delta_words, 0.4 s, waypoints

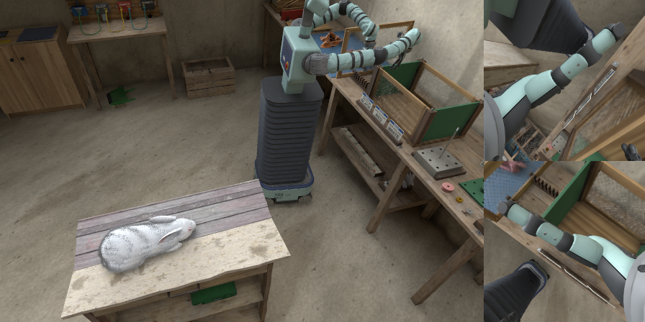R 899 910 1756, -70 71 11, 71 66 25, 77, tips 101 -1 38, 18 88 105, 3 89 105. L 791 910 1744, 69 71 -12, 71 -65 26, 74, tips 103 -3 28, 18 -89 104, 3 -89 105. Base. Camera 1241, 0 71 71, 100 0 0

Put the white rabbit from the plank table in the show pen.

R left 4 up 2 near 5 tipaway 0 close 3t502504490i500501499m500500500 L left 4 up 2 near 5 tipaway 0 open 1t500500500 B440465438
